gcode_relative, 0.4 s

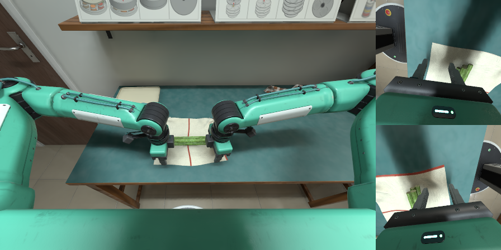R 384 -107 815, 1 0 -100, -99 -15 -1, 54. L 374 90 817, 0 -1 -100, 100 1 0, 55. Base. Head 0 50. Camera 131 0 1291, 64 0 -77, 0 -100 0

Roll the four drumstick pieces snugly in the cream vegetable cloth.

T1 G91 G1 X-2.7 Y1.0 Z-9.3
T2 G91 G1 X-3.7 Y0.1 Z-9.4 A-0.1 B-0.5 C-0.2 S55.5
